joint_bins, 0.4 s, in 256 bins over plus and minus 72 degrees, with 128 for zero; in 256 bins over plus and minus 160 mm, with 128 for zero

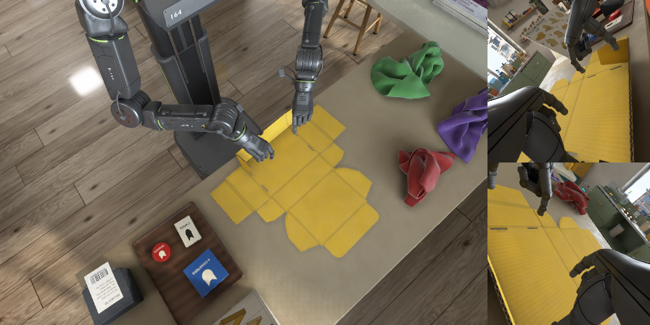R joints 13 20 -38 105 16 -63 13, 469 -57 84, 3 1 -100, 87 49 3, 49, tips 13 -4 104, 13 80 104, 5 36 62, -8 33 55, -17 33 50. L joints 22 44 -53 107 39 -39 5, 460 106 95, 13 -11 -99, -69 71 -17, 48, tips 13 2 103, 12 -80 104, 5 -37 62, -8 -34 55, -18 -33 50. Torso joints 830. Base. Camera 773 -297 944, -33 19 -92, 61 79 -6

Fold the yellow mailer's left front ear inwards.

143 126 120 106 154 136 98 151 128 128 128 128 128 128 128 128 128 128 128 128 128 128 128 71 124 163 145 73 142 161 153 128 128 128 128 128 128 128 128 128 128 128 128 128 128 128 128 128 128 128
